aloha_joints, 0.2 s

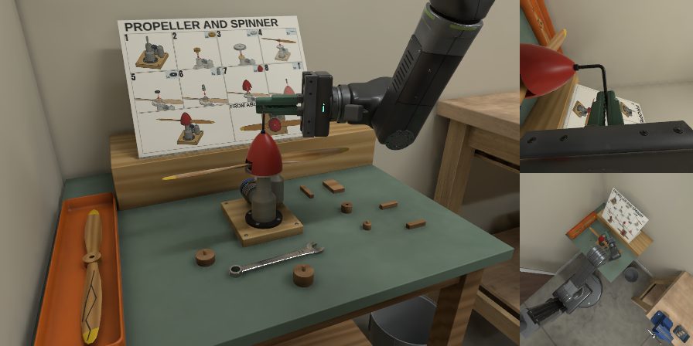R joints 2 57 98 -74 -83 114, 632 176 227, 32 95 0, 0 0 100, 3. Torso joints 494. Base. Camera 17 411 396, 85 -32 -42, -35 -94 -1
[0.035, 1.002, 1.703, -1.300, -1.452, 1.987, 0.03, 0.494, 0.000, 0.000, 0.000]

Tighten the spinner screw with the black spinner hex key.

[0.031, 0.998, 1.715, -1.278, -1.444, 1.974, 0.00, 0.494, 0.000, 0.000, 0.000]
